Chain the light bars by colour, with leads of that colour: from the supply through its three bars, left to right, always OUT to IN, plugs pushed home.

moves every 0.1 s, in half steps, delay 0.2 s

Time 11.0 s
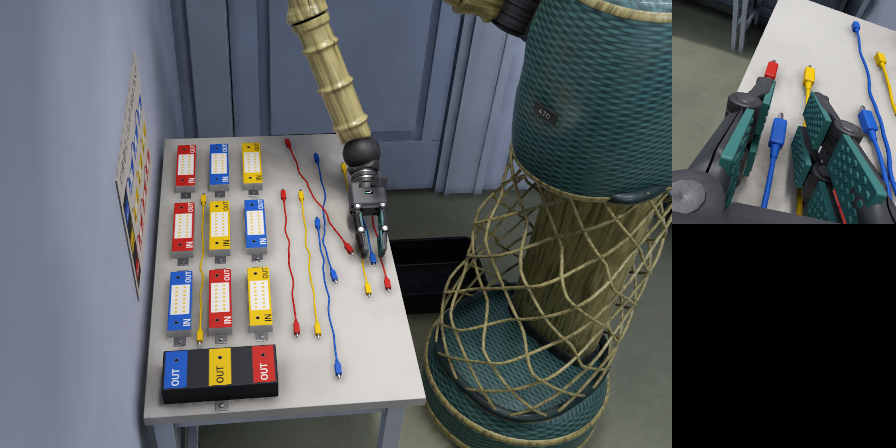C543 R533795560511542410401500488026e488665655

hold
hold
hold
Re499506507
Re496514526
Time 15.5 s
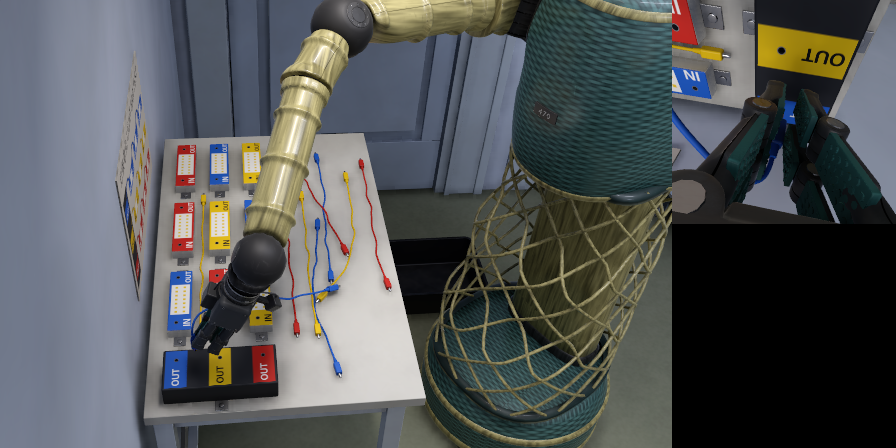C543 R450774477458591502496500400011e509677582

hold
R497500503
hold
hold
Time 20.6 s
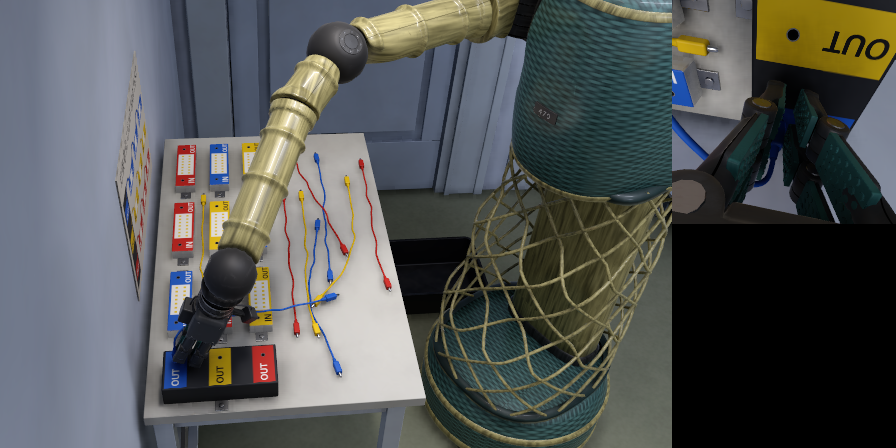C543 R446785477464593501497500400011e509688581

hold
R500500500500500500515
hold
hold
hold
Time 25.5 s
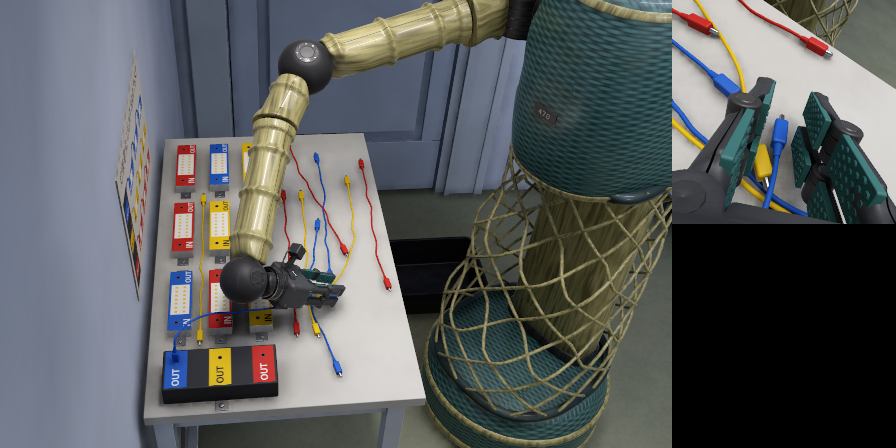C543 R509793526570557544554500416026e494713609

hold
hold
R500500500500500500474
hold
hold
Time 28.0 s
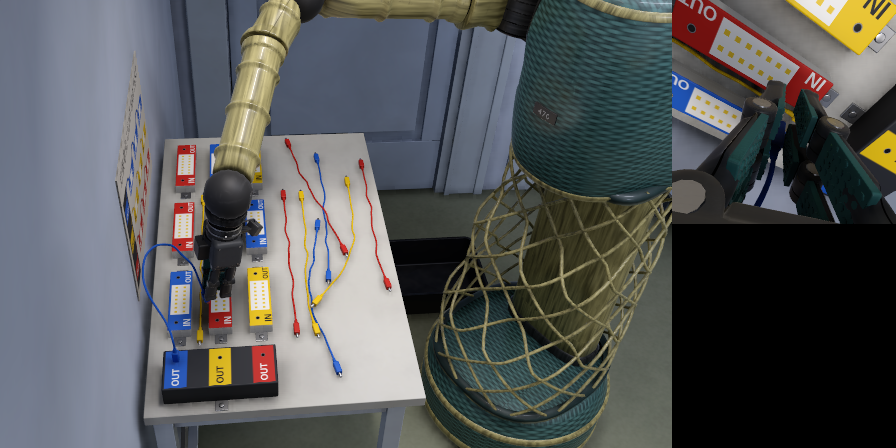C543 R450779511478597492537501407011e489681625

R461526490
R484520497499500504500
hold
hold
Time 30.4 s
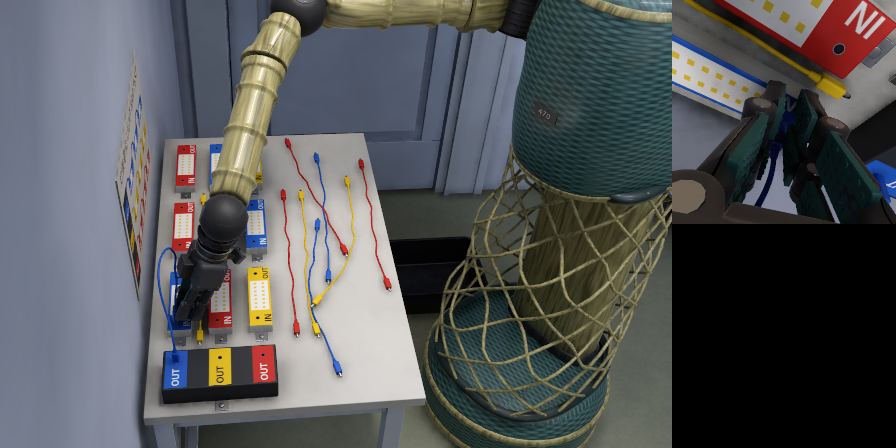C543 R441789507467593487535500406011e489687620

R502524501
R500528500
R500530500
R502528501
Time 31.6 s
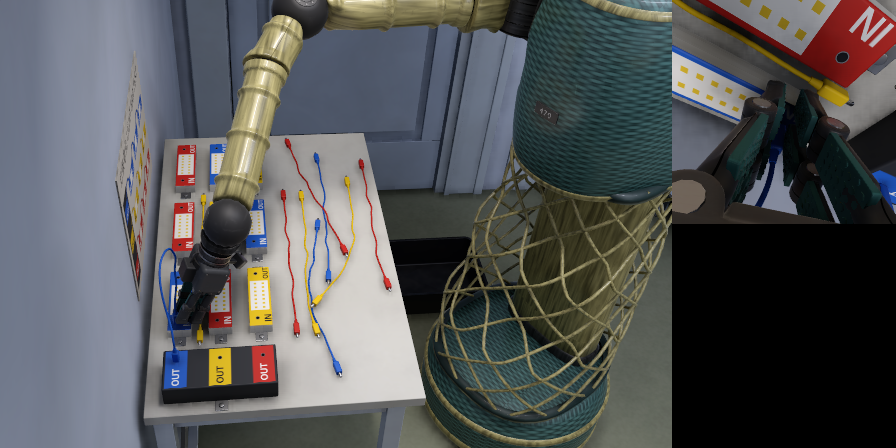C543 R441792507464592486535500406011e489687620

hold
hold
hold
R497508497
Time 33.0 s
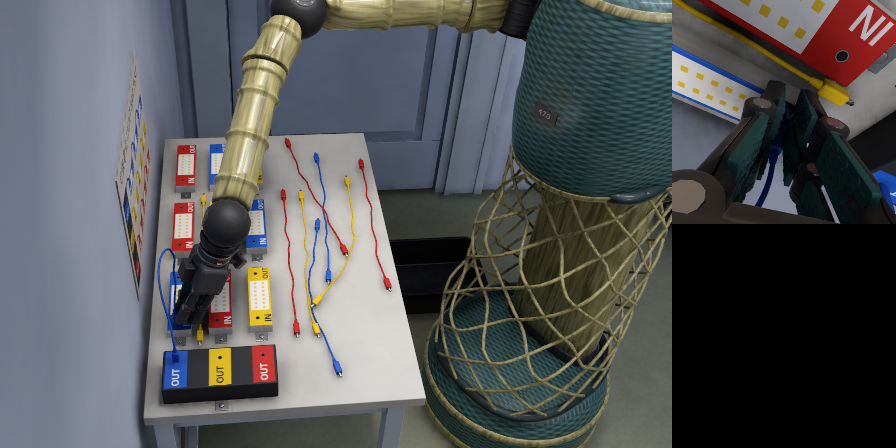C543 R441792507465593487535500406011e489687620

hold
R501500498500500500515
hold
hold
R499502502
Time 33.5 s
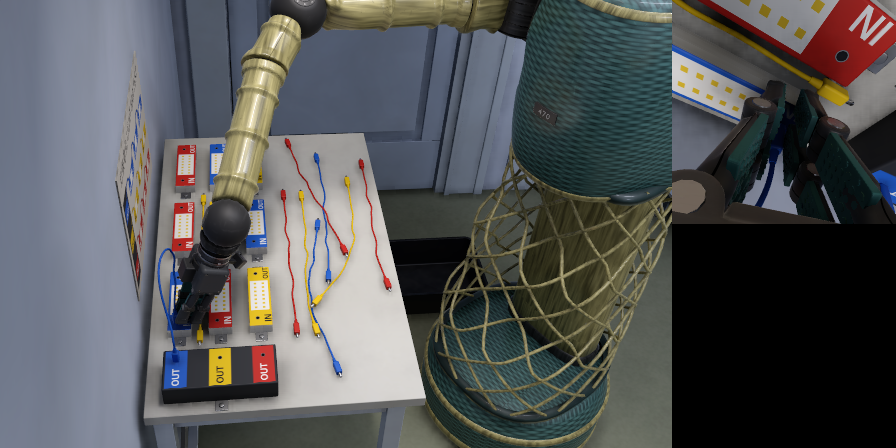C543 R441791506465593487535500406024e489687620

R500498503
R507486504
R520472504498502499500
R546460508502516491500
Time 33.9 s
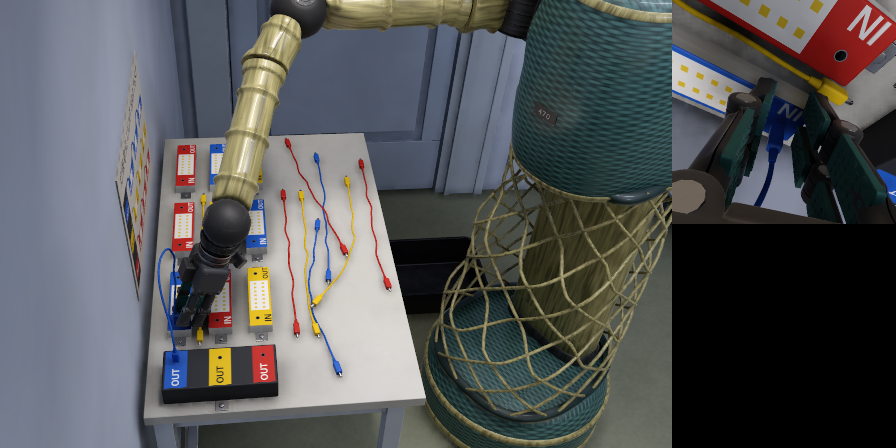C543 R441791507465593487535500406026e489686621

R563460510505530483500
R561472503505540476500
R548486500504548471500
R538494499501552469500
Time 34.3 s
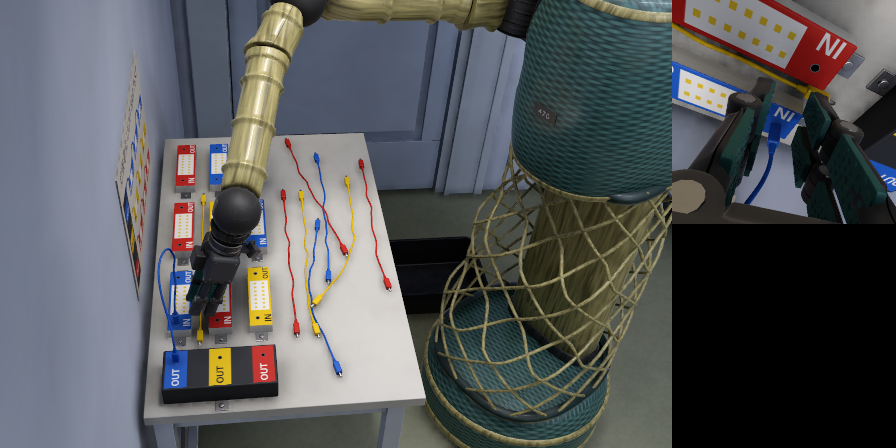C543 R451783509471596493520499402026e490681621

R537496500499550467500
R537496500496550468500
R536498502492550469500
R534498503489552470500
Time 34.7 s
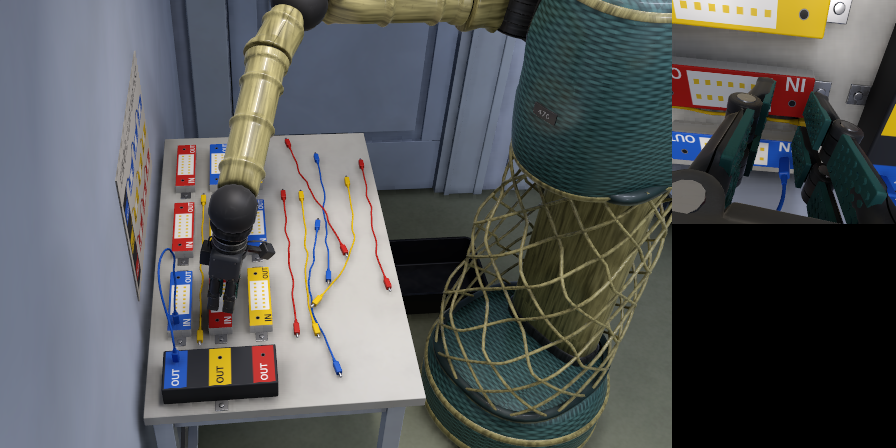C543 R460782509493600500483499402026e490684620

R532498506485552471500
R533498508484550473500
R532500509483550474500
R532498509479550476500
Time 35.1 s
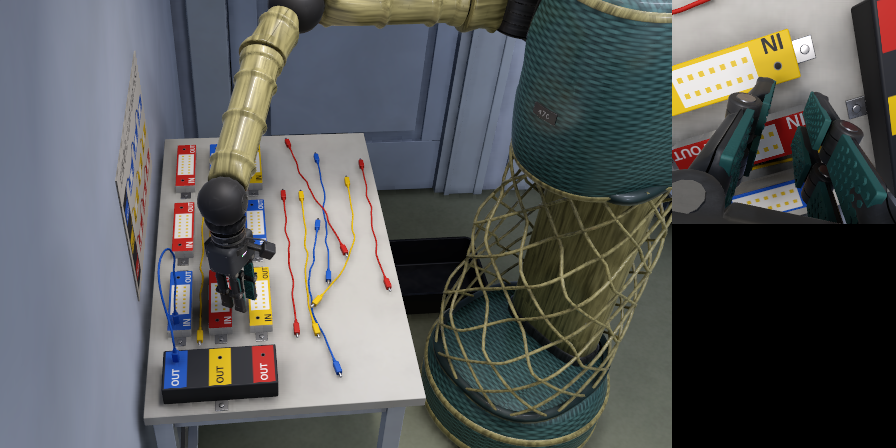C543 R467781510513599490446499416026e487688629

R532498512476552479500
R531500514475550480500
R533500513472550483500
R535500515471550485500
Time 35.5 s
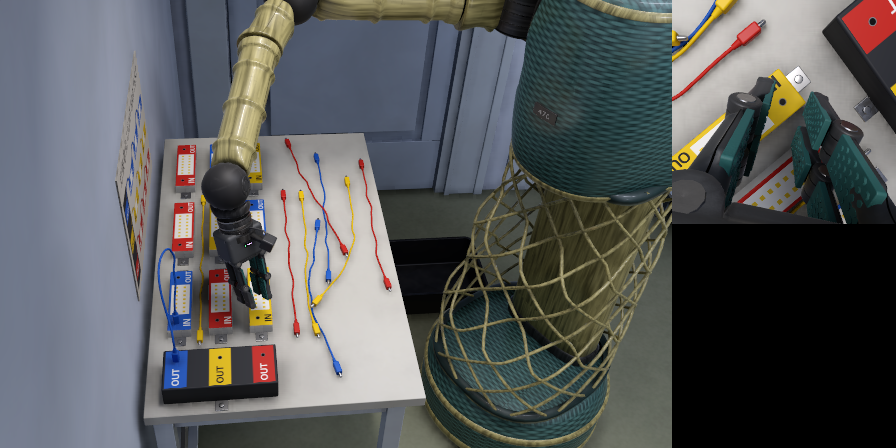C543 R474781513521593469419499442026e484690645

R534500516471548488500
R531502516474542493500
R528500514477538496500
R525500511479532497500e507442514
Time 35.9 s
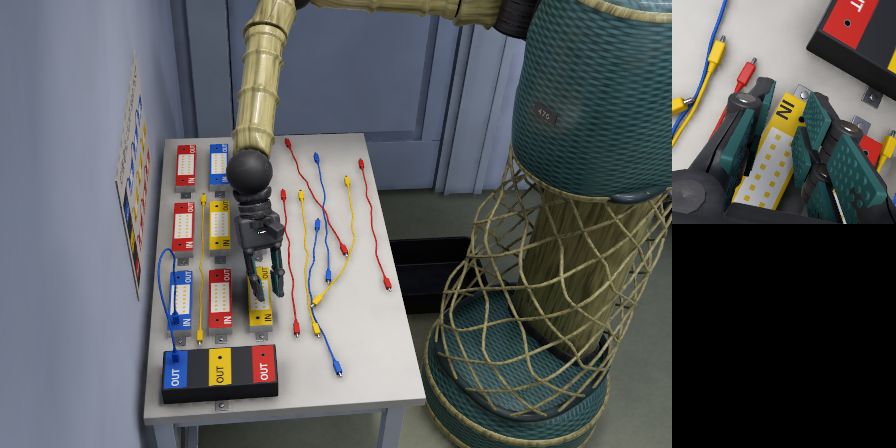C543 R481781516514582444403499475026e484689661

R523500510483526498500e505456510
R520500507487520499500e501502517
R517504507489518498500e498548536
R516504509489518498500e498578554
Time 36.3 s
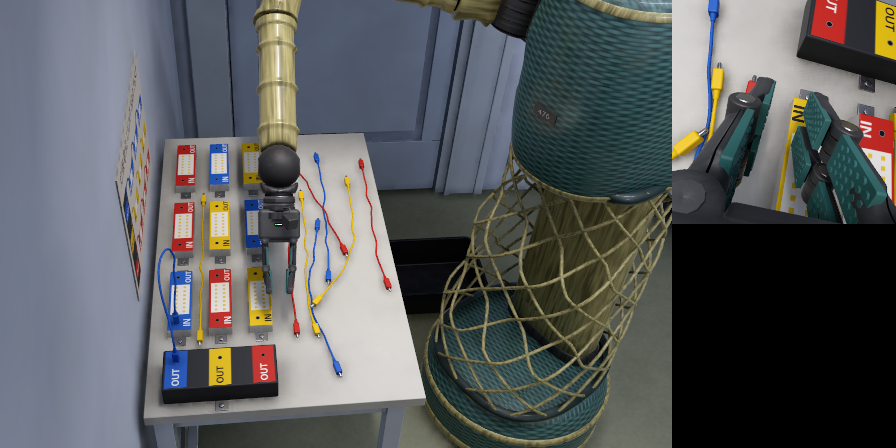C543 R486781518501573432400499498026e485682664

R513500509489520501500e501586554
R516500509486524504500
R523502510483526504500e508588542
R523502510483528504500e508568533
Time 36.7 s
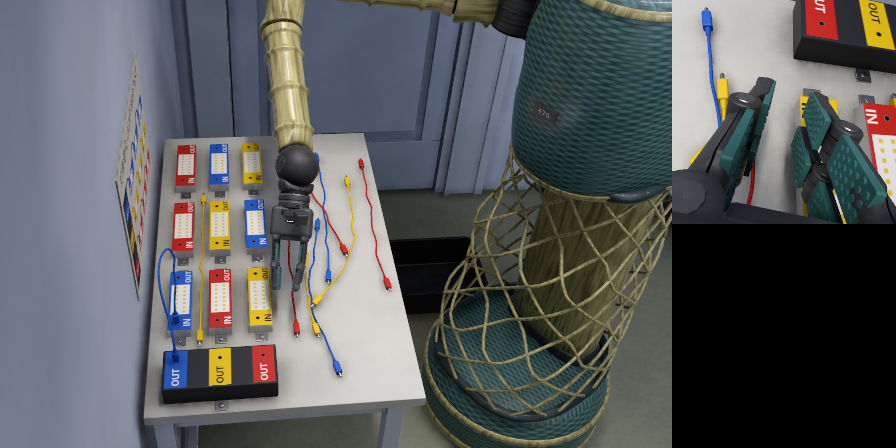C543 R489782520491567426401500512026e485700675

R528504511481532507500e510572519
R535508512476538509500e509572508
R542508516477540511500e509574492
R554516518478540513500e511588481
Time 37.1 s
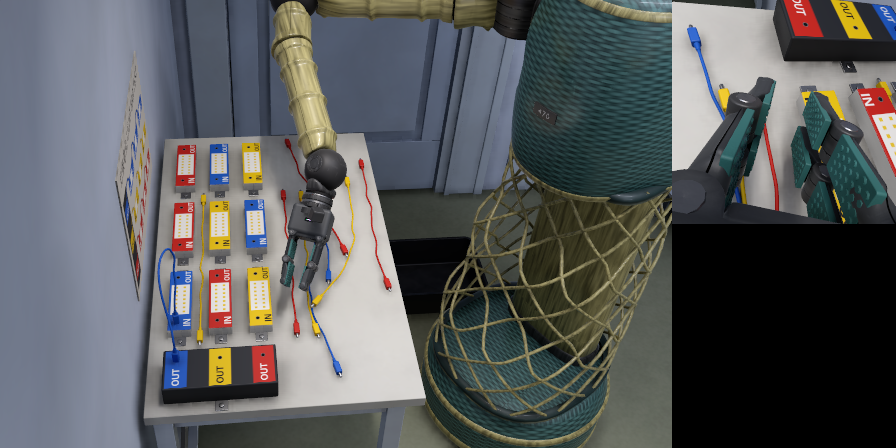C543 R495782523471556422406499535026e487715680

R553524515482532511500
R537532509489518506500
R517532505
R507520501
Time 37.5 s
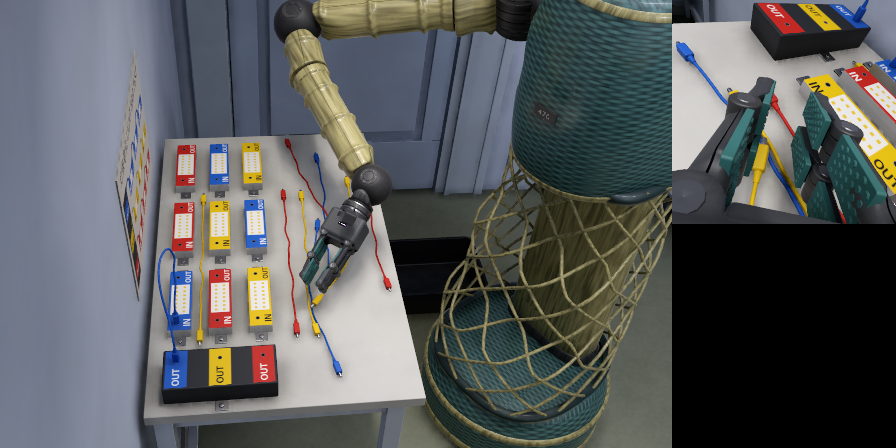C543 R505786527448542425418500557026e489730676

hold
hold
hold
R500502500500498500500
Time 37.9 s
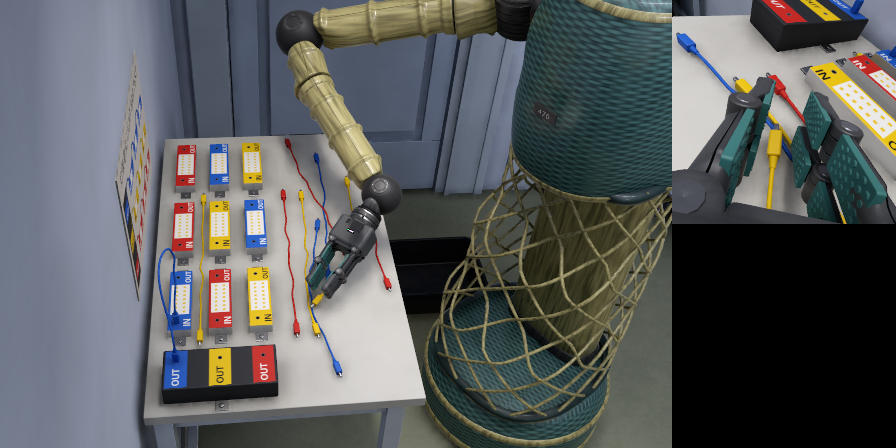C543 R506789527447541426419500558026e489732676

R499506502500494500500
R497510503501492498500
R499510502501492498500
R500510500500492500500
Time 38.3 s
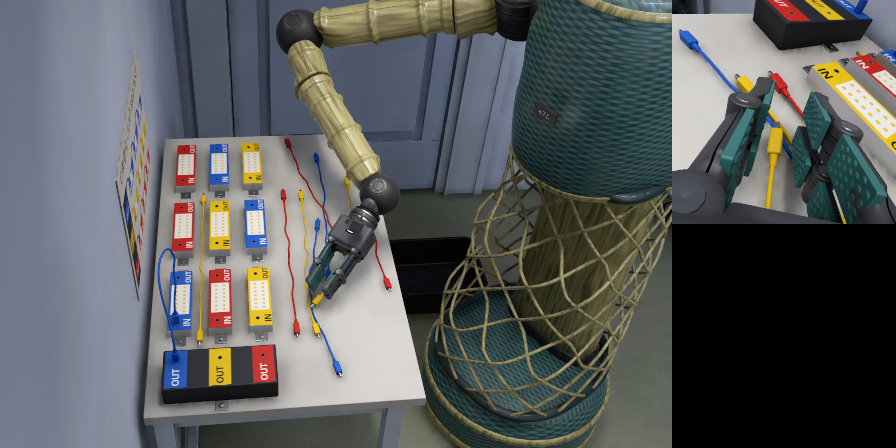C543 R506791527450542424417500555026e489731677

R500512500502494501500
R500512500
R500510500
R500510500
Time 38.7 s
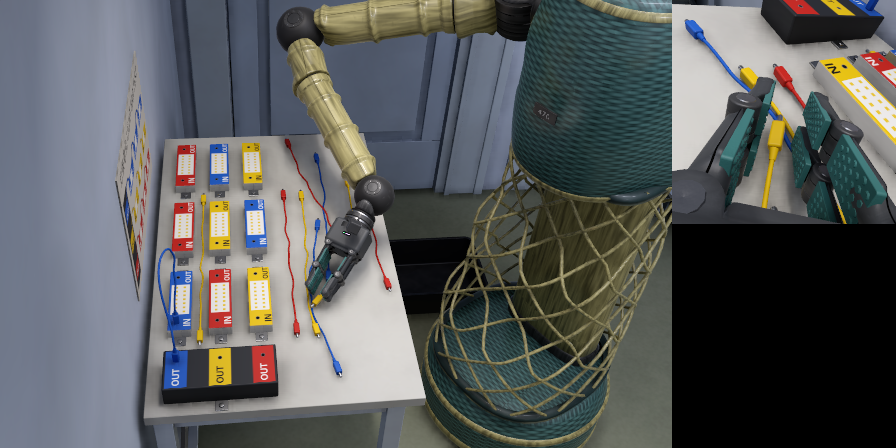C543 R505793527453542422414499552026e490731678

hold
hold
R501500498500500500474
hold
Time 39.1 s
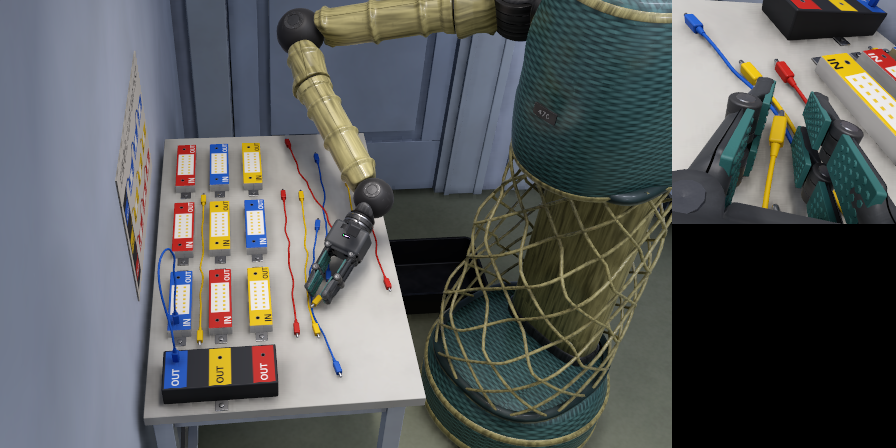C543 R505794527453542422414499552026e490732678

hold
hold
hold
hold
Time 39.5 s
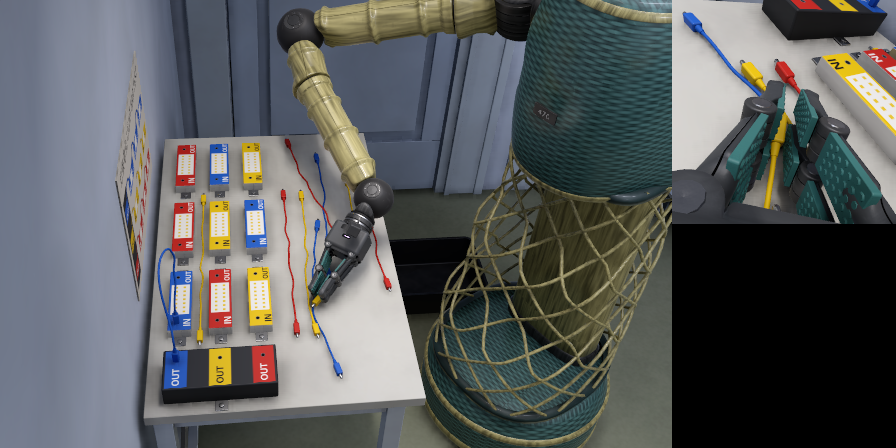C543 R505794527453542422414499552011e490732678

R503478500
R511456494
R538444472503496497500
R569444449505492497500
R582456434514482493500
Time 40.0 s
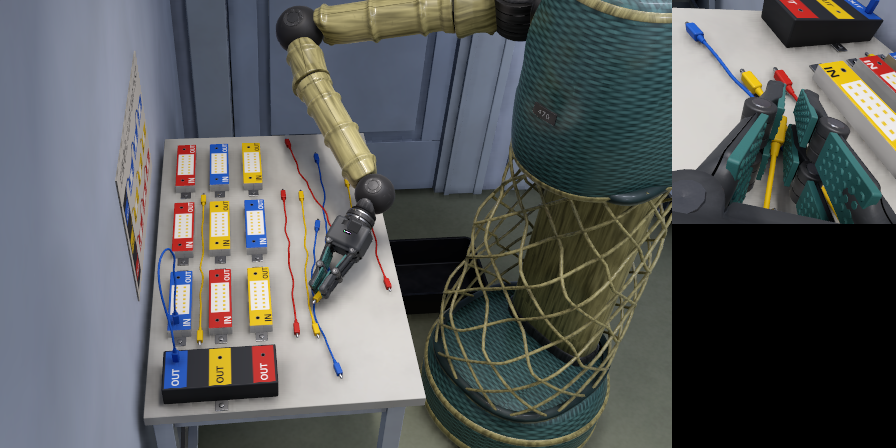C543 R507788526453542422414500551011e488728676

R583472426522470490500
R573480420526464488500e483422408
R558484415528462490500
R543490408529460491500
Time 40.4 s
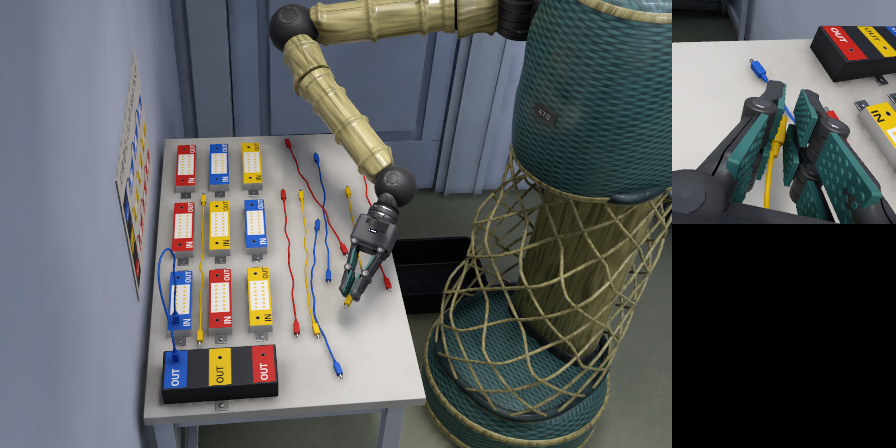C543 R524780512469553422407499537011e485716656

R531494404531462492500
R517496408528466495500
R507496413524468497500
R505496419523470499500e544388379
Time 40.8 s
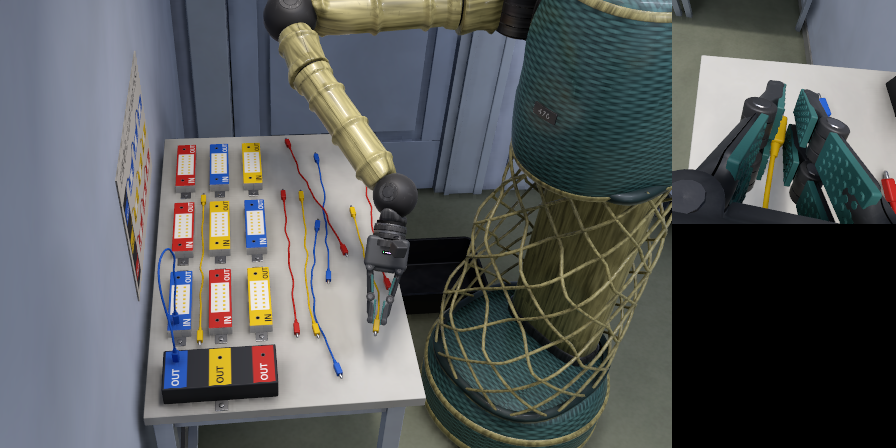C543 R534779492493571429400499509011e486692630

R503496423523472501500e543430397
R504498426521474503500e535478414
R506500423521472503500e534508416
R509502417523470504500e540520405
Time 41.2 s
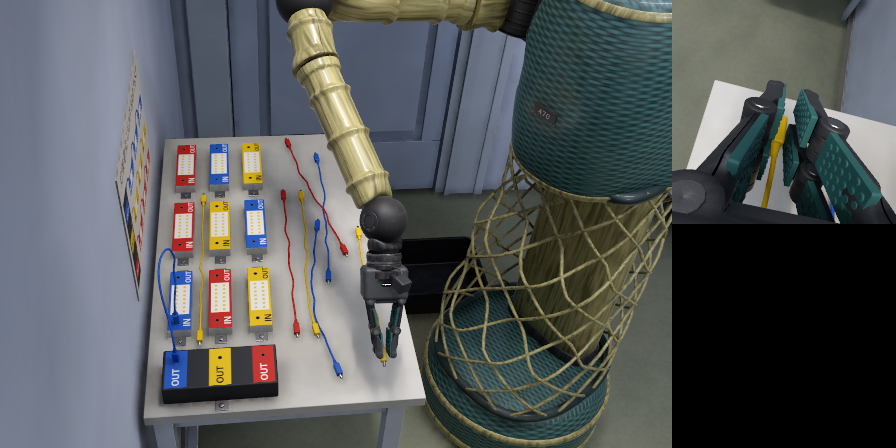C543 R535779475507582443401499487011e495677607

R512504410525468508500
R514502406525464511500
R502504409525464511500
R487502414525464514500
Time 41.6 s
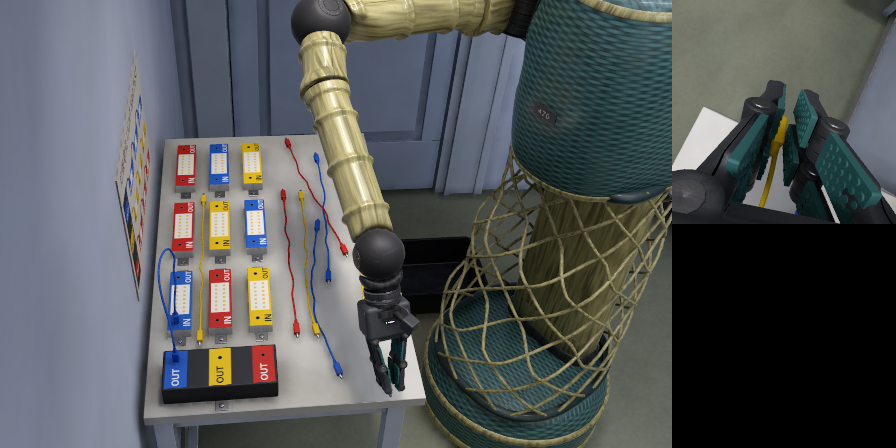C543 R537779456515591461407500463011e506684585

R460498449524464518500
R433494495523462520500
R416490530521460521500
R414492547523460523500
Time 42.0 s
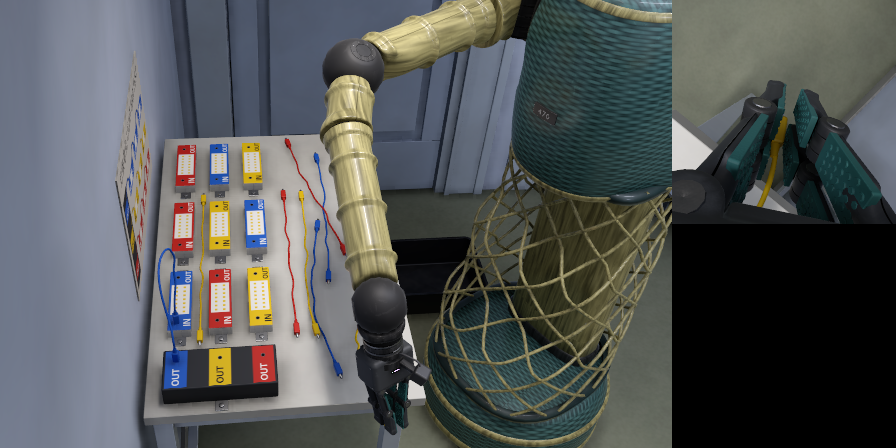C543 R532779442513598483421500439011e519691568

R413494551522460527500
R417496552520460528500
R414496555519460530500
R412494558516460530500
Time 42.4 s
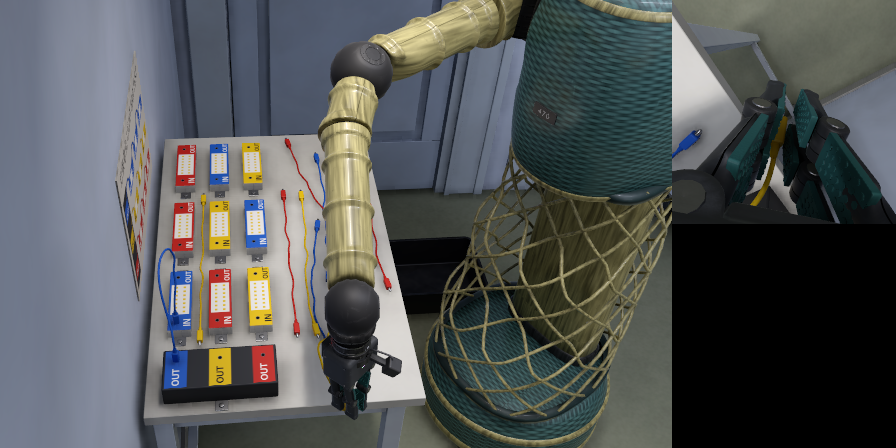C543 R513778451499600500443499418011e520688567

R412494558513460530500
R413496560511460530500
R410494560508460531500
R410494560506462529500e471456549
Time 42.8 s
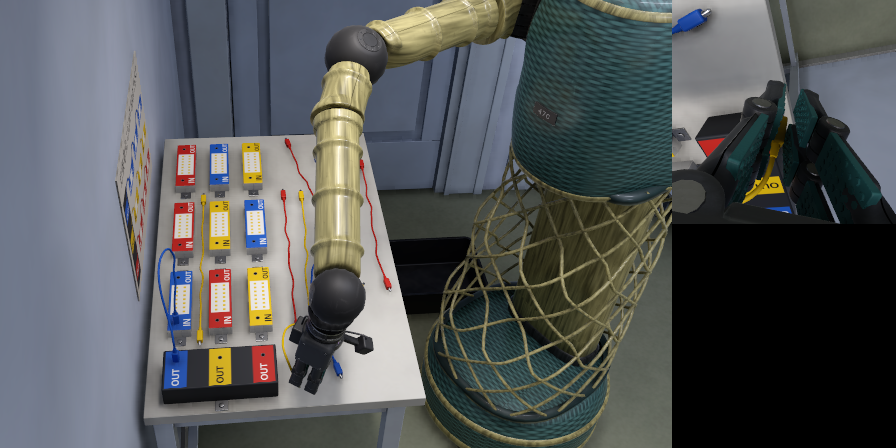C543 R495777463476597507471499404011e515681574

R403496559504472522500e471464552
R403498556504482514500e469484550
R424510545501490508500
R455524527
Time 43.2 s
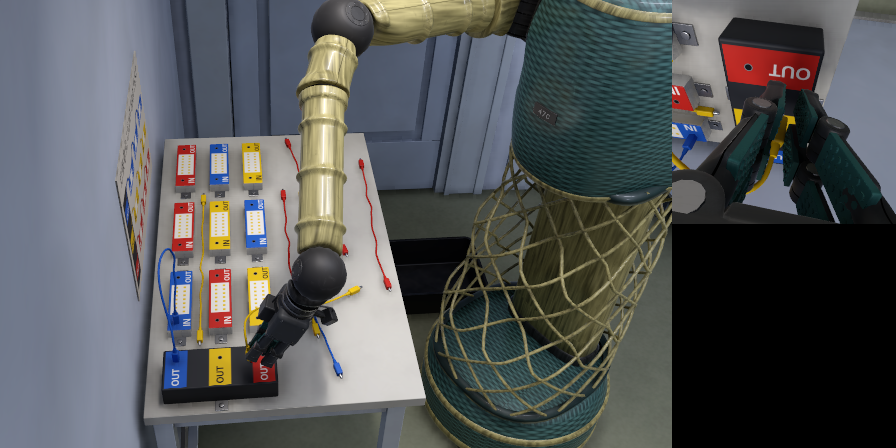C543 R474776475457590502495500400011e508674585

R484520510
hold
hold
R500498500
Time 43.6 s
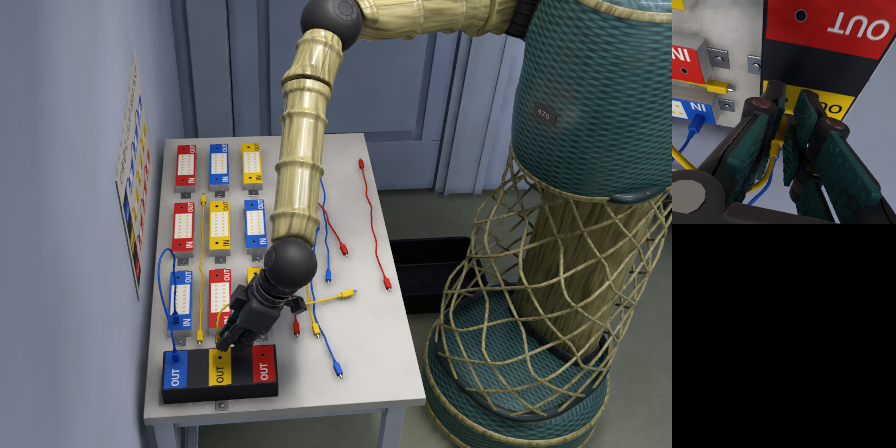C543 R465780480455589501498500400011e506676587

hold
hold
hold
hold
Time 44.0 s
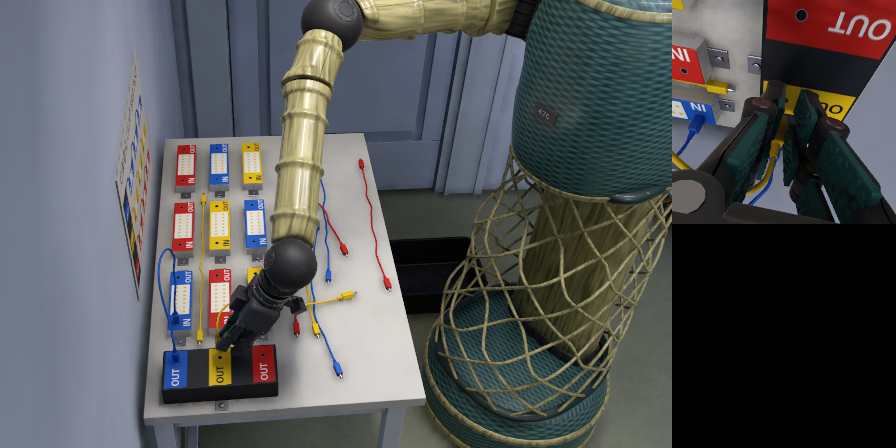C543 R465780480455589501498500400011e506676587

hold
R500500500
R498504499
R498508499502500501500
R501510498
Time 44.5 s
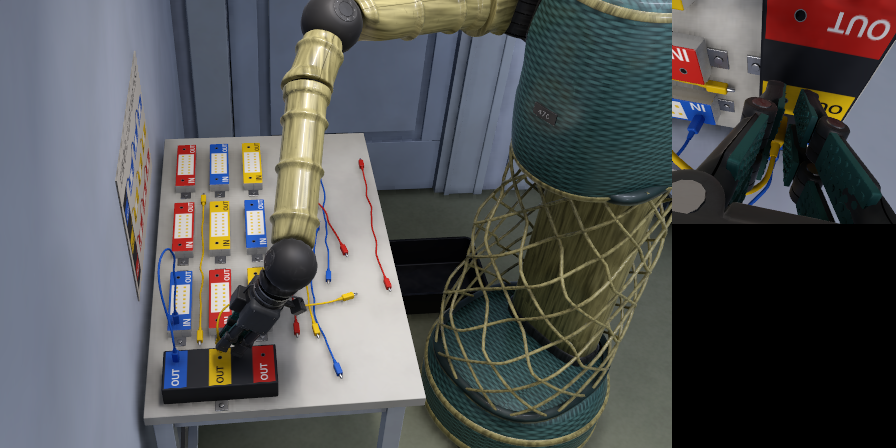C543 R465780480455589501498499400011e506677587

R501510498
R501510498
R500512500
R502512501
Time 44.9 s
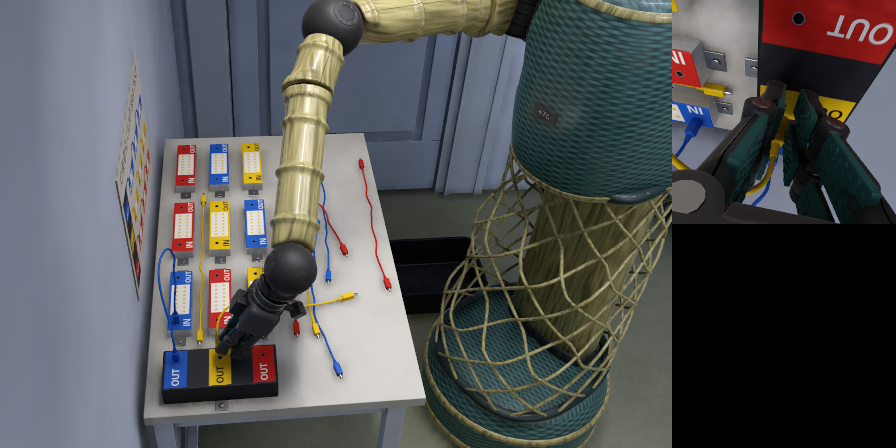C543 R465782480454589501498500400011e506678586

R503510500
R503512500500500497500
R503514500500500494500
R503516500499500492500
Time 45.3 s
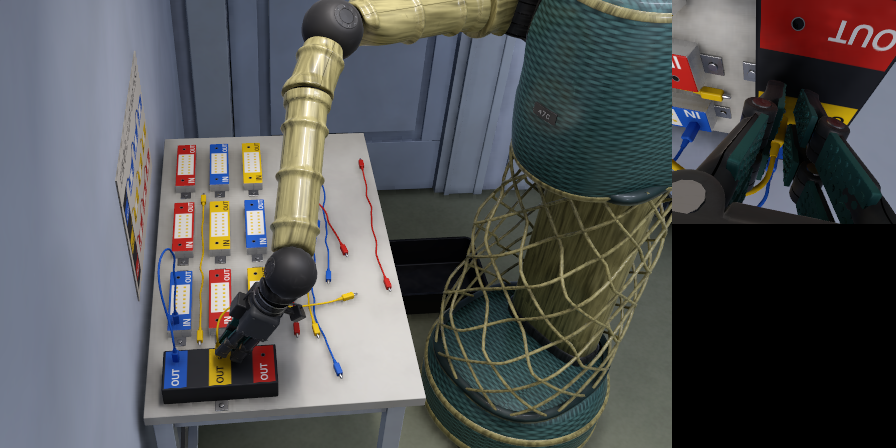C543 R465784480454589501498500400011e506679586

R504518501501500487500
R506520500500500484500
R504522501500500482500
R503520500500500482500
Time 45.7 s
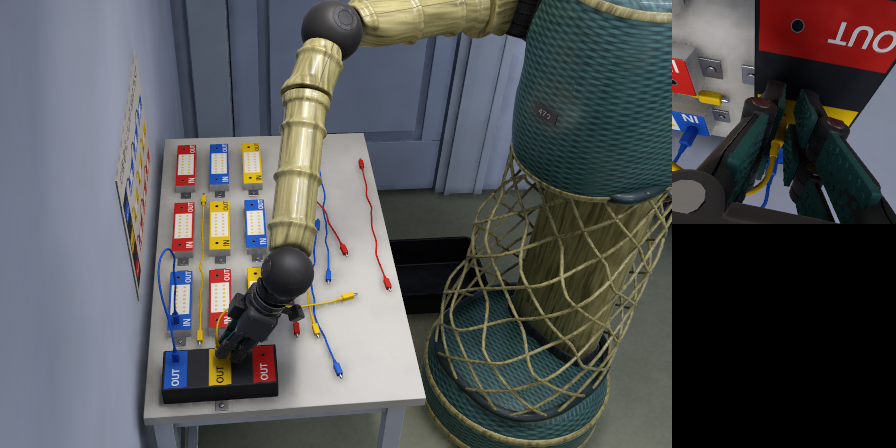C543 R465785480458591501498500400011e505681587

R503526500500500484500
R503530500
R502536501
R502540501
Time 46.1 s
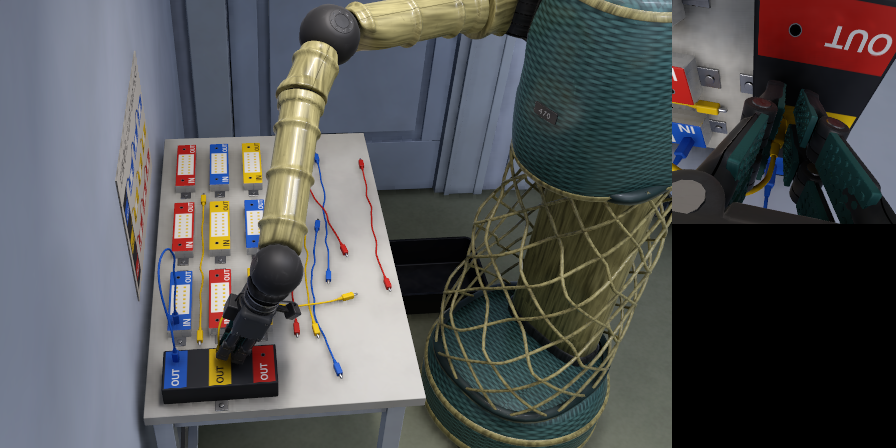C543 R465785480465594501497500400011e505684587

R502544501
R497504497500500500500
hold
hold
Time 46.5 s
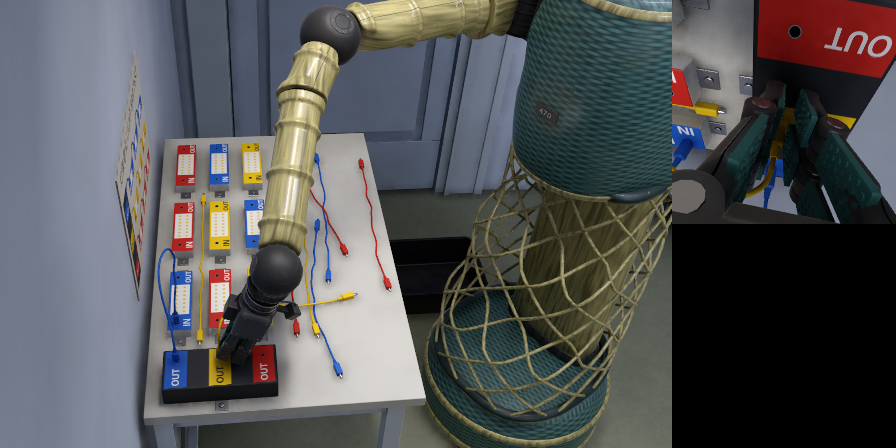C543 R465785480465594501497500400011e505683587

hold
hold
hold
R497508497
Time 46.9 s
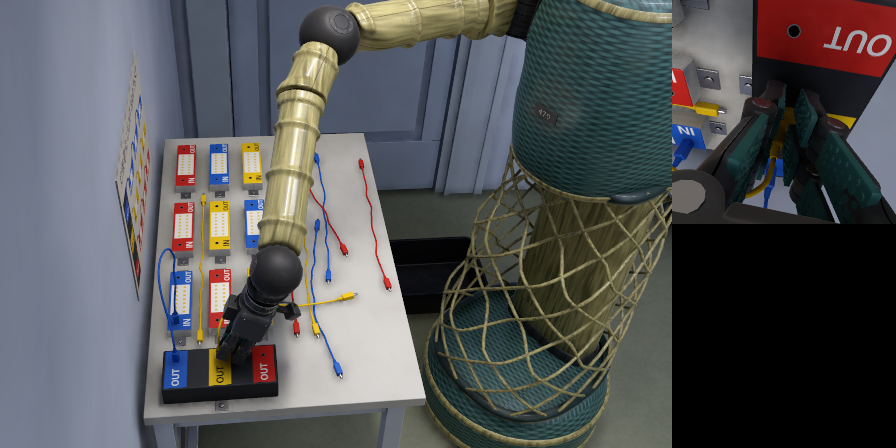C543 R465785480465594501497500400011e505683587

R497510497
hold
hold
R498502499500500500500
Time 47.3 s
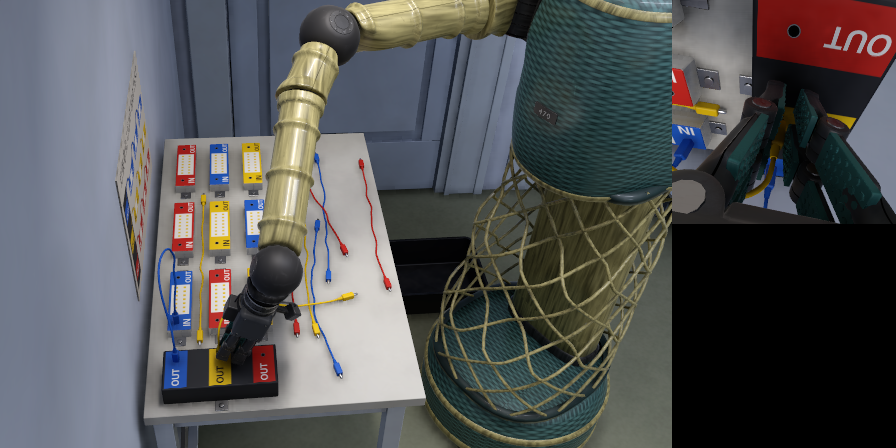C543 R465785480465594501497500400011e505684587

hold
hold
hold
R500500500500500500500
hold
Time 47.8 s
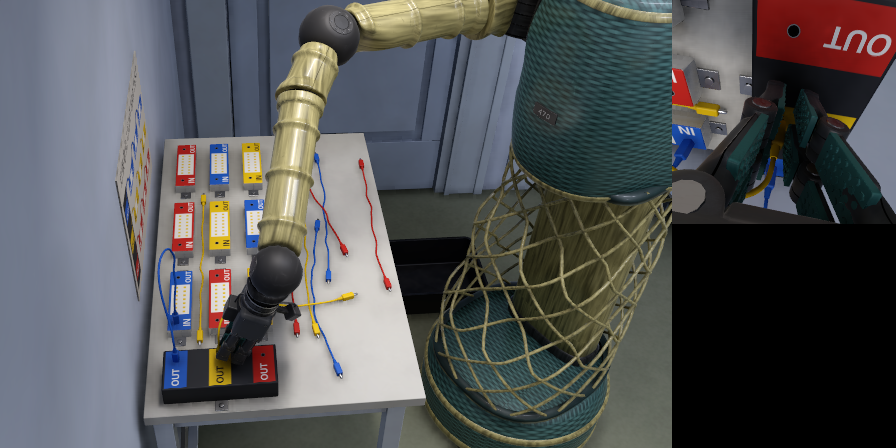C543 R465785479465594502496500400011e505683587

hold
hold
R500500500500500500515
hold
hold
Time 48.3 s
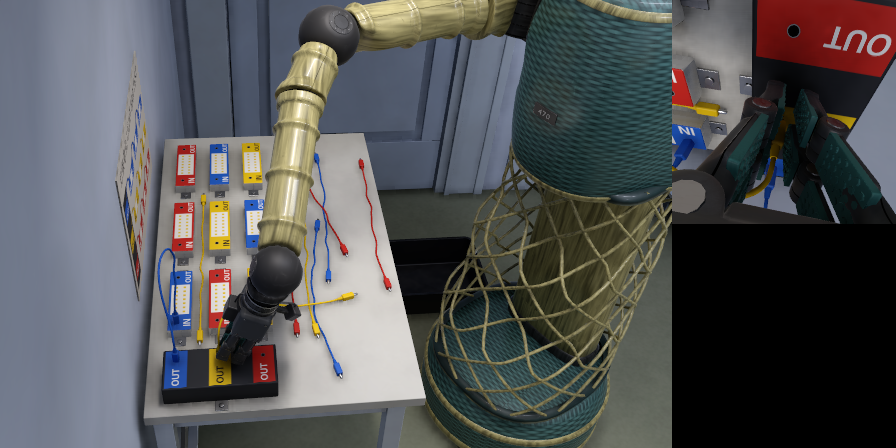C543 R465785480465594502496500400011e505683587

hold
R503498500
R510484498500498500500
R525468498500498497500
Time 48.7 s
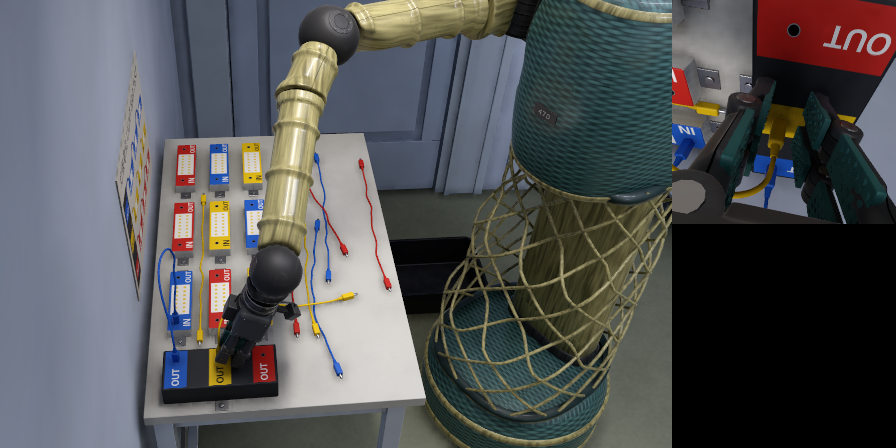C543 R465785480465594502496500400026e505683587

R558454503499496486500
R587450507498494472500
R594462511499490459500
R589482514501488448500
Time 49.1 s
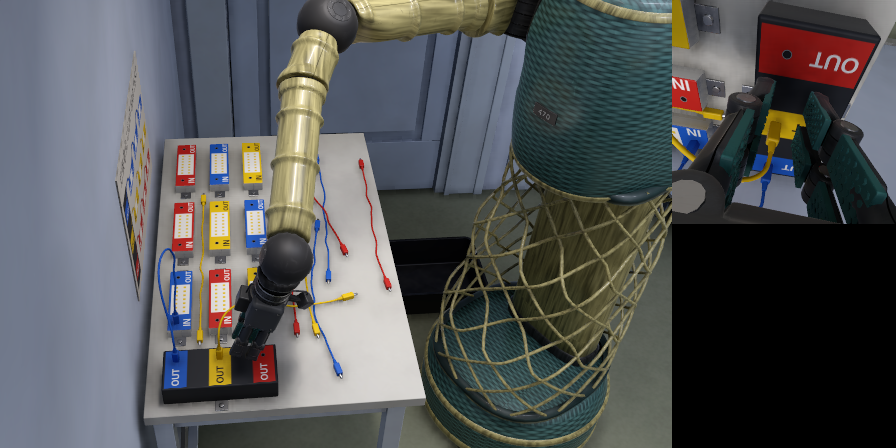C543 R477776480475597500500500400026e503677592

R584492520503488442500
R580498530503486442500
R570502545505486443500
R559506560506488441500
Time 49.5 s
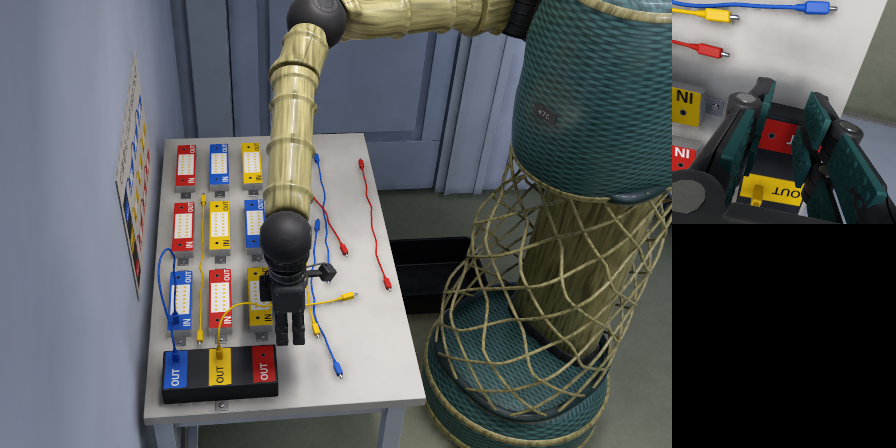C543 R495773485514599501509500400026e497684600

R547514571509488441500
R536518577510486443500
R532520581510486443500
R531520580510486443500
